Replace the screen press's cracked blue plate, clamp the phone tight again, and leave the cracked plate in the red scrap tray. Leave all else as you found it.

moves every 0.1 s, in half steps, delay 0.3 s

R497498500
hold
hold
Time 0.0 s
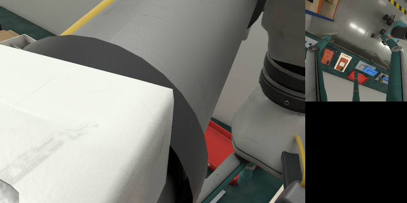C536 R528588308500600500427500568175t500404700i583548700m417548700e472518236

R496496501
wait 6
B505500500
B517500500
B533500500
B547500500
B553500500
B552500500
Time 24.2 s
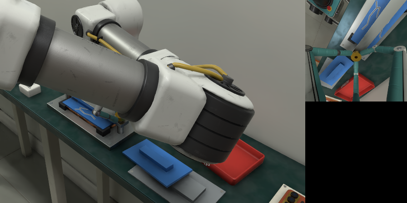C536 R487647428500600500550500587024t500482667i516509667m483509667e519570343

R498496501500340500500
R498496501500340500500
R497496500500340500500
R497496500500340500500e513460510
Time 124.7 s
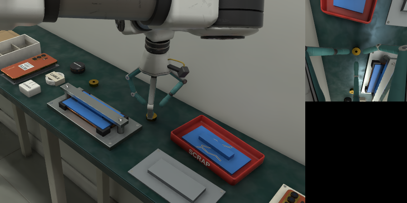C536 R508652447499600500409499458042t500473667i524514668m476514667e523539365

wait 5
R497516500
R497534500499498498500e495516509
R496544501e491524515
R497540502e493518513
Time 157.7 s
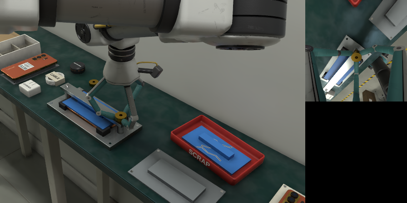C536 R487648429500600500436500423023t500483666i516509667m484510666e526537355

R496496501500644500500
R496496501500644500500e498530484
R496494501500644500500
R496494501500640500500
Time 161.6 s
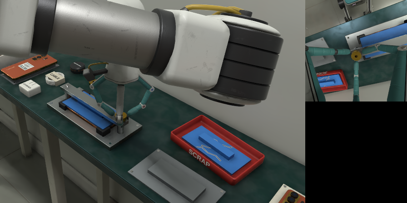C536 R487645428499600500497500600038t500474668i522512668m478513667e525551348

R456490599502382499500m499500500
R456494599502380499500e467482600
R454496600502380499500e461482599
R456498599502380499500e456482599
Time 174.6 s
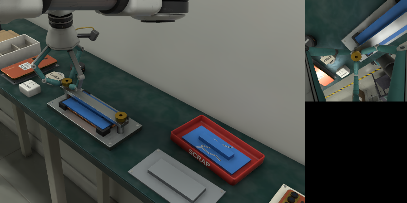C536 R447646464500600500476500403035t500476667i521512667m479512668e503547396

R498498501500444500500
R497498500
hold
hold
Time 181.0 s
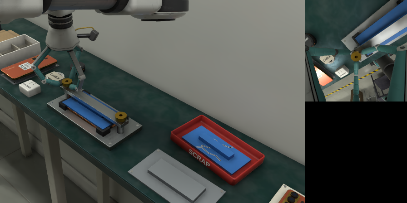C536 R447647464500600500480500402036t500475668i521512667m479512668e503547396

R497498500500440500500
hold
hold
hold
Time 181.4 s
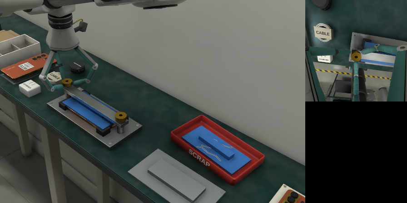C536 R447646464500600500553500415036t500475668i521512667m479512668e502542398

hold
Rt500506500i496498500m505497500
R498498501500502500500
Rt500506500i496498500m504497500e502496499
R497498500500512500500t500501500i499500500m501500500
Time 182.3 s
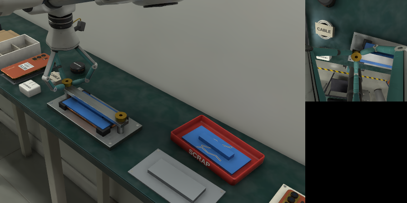C536 R447646464500600500553500415027t500481668i518510668m483510668e502541398

R497498500499652498500i492496496m508495495
R497498500499654498500t500508495i491496495m509494495
R497498500499654498500t500508496
R497498500502654499500e500534487
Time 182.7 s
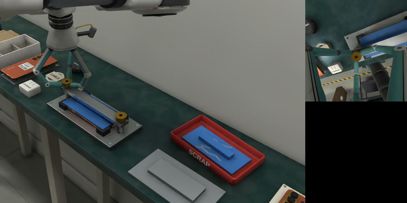C536 R447647464500600500485500401024t500482667i517509667m484509667e503545397

R497498500502654499500
R497498500502654499500
R497498500500654500500
R497498500500654500500e497536487
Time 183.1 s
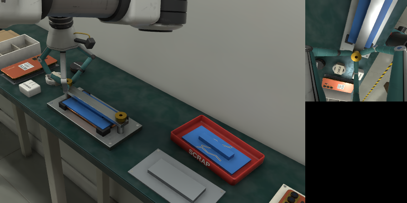C536 R447647464500600500415500447024t500482667i516510667m484509667e503551395

R497496500500654500500
R497496500500654500500
R497498500500654500500
R497498500500654500500
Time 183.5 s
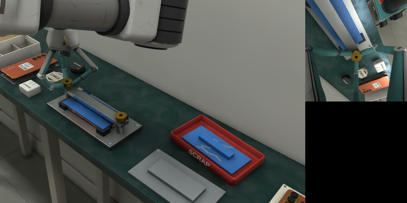C536 R447647464500600500405500530024t500482667i516510667m484509667e502557392

R497498500500654500500
R497498500500654500500e486544486
R497498500500654500500
R497498500499654498500
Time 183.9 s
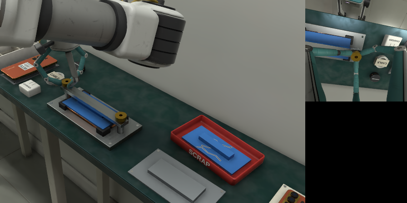C536 R447647464499600500461500592024t500482667i516510667m484509667e501565390

R497498500499654498500
R498498501500654500500
R497498500500654500500e472552484
R497498500500654500500
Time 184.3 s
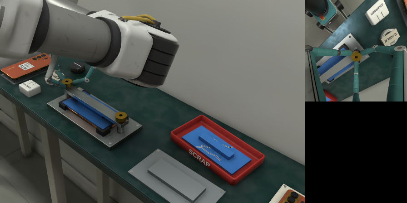C536 R447647464499600500545500589024t500482667i516510667m484509667e499572387

R498498501499654498500
R498498501499646498500t500506497i493496497m507496496e462552487
R498498501500606500500t500502499i498499499m503498499
R497498500500550500500t500499500i501500500m500500501
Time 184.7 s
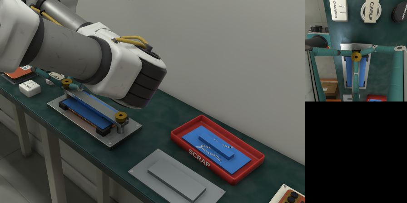C536 R447647464499600500599501513024t500482667i516510666m484509667e492584384

R497498500502474499500t500499500i501501500m499500500
R497498500502410499500t500499500i501501500m499501500
R497498500500370500500t500498500i502501500m498501500e540446515
R497498500500352500500t500496500i503502500m497502500
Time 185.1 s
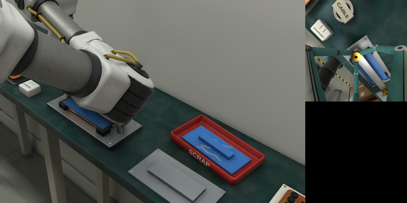C536 R447647464499600500596501470027t500480667i518510667m483510668e489588383

R499498498499348498500m497502499
R499498498500346500500
R497498500500346500500e529442518
R497498500500346500500
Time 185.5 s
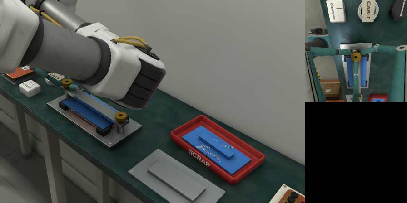C536 R447647464500600501592500538034t500477667i520512667m480511668e493582385

R497498500500346500500
R497498500500346500500
R497498500500346500500
R497498500499346498500e514448517
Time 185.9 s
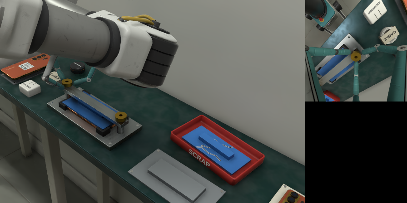C536 R447647464500600500530500595036t500476667i521512667m479512667e498573387

R497498500499346498500
R498498501499346498500
R497500500500346500500
R497498500500346500500
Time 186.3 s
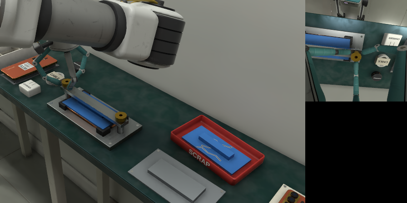C536 R447647464500600500447500585036t500476667i521512667m479512667e501565390

R497498500500346500500e507454515
R497498500500346500500
R497498500499346498500
R497498500500346500500
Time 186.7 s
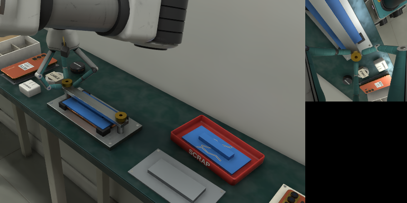C536 R447647464500600500401500514036t500476667i521512667m479512667e502558392

R497498500500346500500
R499498498500346500500
R499498498500346500500e498460514
R497498500500346500500
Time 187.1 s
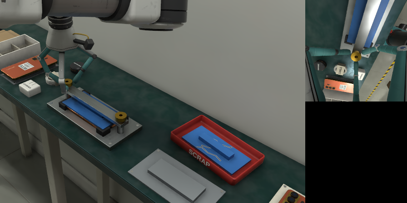C536 R447647464500600500425500434036t500476667i521512667m479512667e503551395

R498498501500346500500
R497498500500354500500
R497498500500394500500
R497498500500440500500
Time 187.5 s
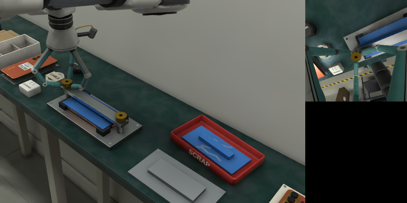C536 R447647464500600500502500400036t500476667i521512667m479512667e503545397

hold
hold
hold
hold
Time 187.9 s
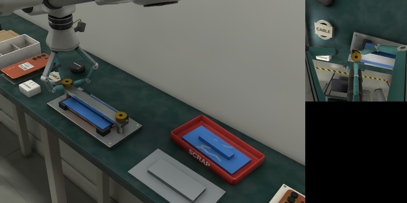C536 R447647464500600500555500417036t500476667i521512667m479512667e502541398

Rt500505500i496497500m504498500
R497498500500502500500m509495500
Rt500505500i496498500m504498500
R497498500500510500500t500501500i500500501m500500501
R497498500502550499500t500503498i496498498m503498498
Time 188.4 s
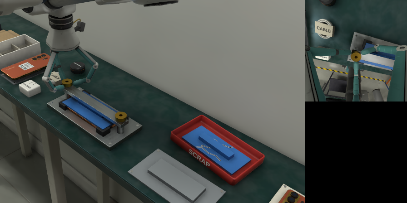C536 R447647464500600500556500417028t500480668i518510667m482510667e502541398

R497500500500596500500t500506496i493496496m507496496
R497500500500632500500e504524489
R497498500500648500500i493497497m506496497
R497498500500652500500t500505498
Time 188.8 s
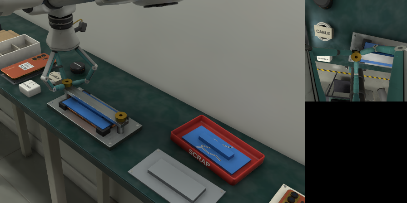C536 R447647464500600500544500410026t500481667i517510667m483510667e503541398

R497498500499654498500t500506498i492496497m507495497
R497498500500654500500t500507497i491496496m507494496
R497498500500654500500i490496495m508494495e500536487
R497498500500654500500
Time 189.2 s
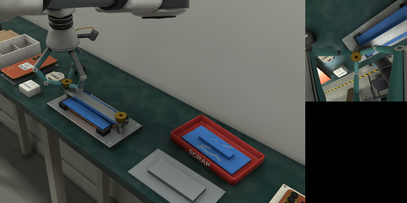C536 R447647464500600500465500406025t500482666i517509667m484510667e503546396

R497498500499654498500
R497498500499654498500
R497498500500654500500e496536488
R497498500500654500500
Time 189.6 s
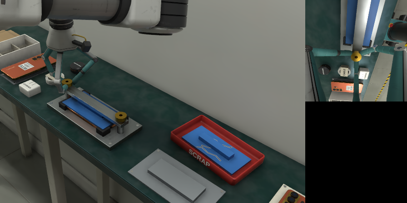C536 R447647464500600500406500466024t500482667i516509666m484510667e503552394

R497498500500654500500
R497498500500654500500
R497498500500654500500
R497498500500654500500e487544487
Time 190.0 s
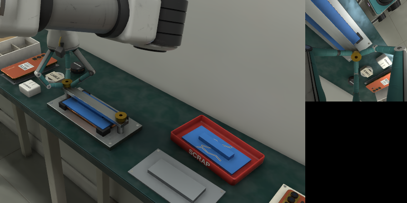C536 R447647464500600500413500549024t500482667i516509666m484510666e502558392

R497498500499654498500
R498498501499654498500
R497498500500656500500
R497498500500656500500
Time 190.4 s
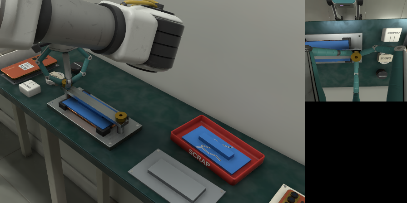C536 R447647464499600500481500598024t500482667i516509666m484509666e501566389

R497498500500654500500e476550483
R497498500499654498500
R497498500499654498500
R497498500500654497500
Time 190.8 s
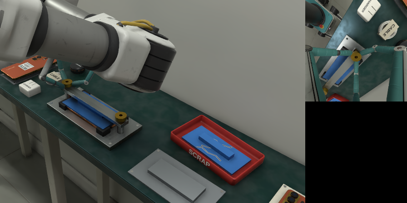C536 R447647464499600500563501577024t500482667i516509666m484509666e497575387

R497498500502646499500t500505498i493497497m506495497e463552486
R497498500502606499500t500502499i498499499m502498499
R497498500500550500500t500499500i501500500m500501500
R497498500500474500500t500499500i501501500m499501500
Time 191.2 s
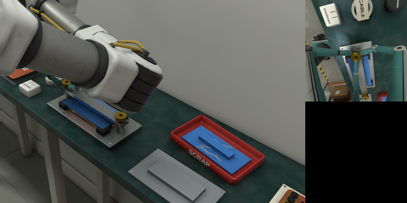C536 R447647464499600500600501502024t500482667i516509666m484509666e492583384

R497498500499410498500t500498500i501501500m499500500
R497498500500370500500t500498500i501501500m498501500e538448516
R498498501500352500500t500497500i503501500m497502500
R500498500500348500500i502501500
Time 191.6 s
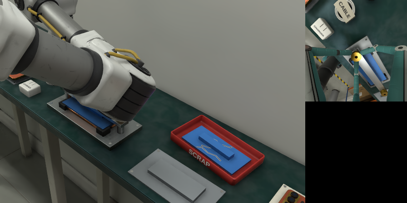C536 R447647464500600501598501480028t500480667i518510667m482511667e489587383

R500498500500346500500
R497498500500346500500t500499500e528442516
R497498500500346500500i501501500
R497498500500346500500
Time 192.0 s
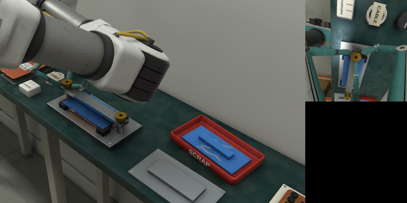C536 R447647464500600500582500557034t500477667i520512667m479512667e495579386

R499498498500346500500
R497498500500346500500
R497498500500346500500e513448520
R497498500499346498500
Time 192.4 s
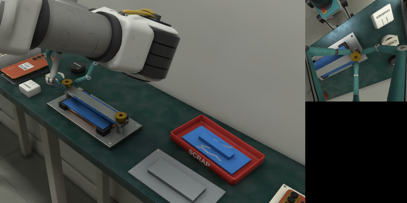C536 R447647464500600500509500600036t500476667i521512667m479512667e499570388

R497498500499346498500
R497498500500346500500
R497498500500346500500
R497498500500346500500
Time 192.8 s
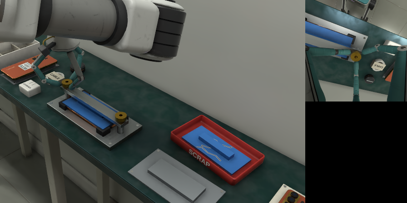C536 R447647464500600500430500571036t500476667i521512667m479512667e501562391

R497498500500346500500e504456515
R497498500500346500500
R498498501500346500500
R497498500500346500500
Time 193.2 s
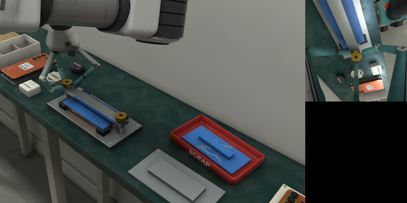C536 R447647464500600500400500493036t500476667i521512667m479512667e503556393

R497498500500346500500
R499498498500346500500e500462513
R497498500500346500500
R499498498502346499500
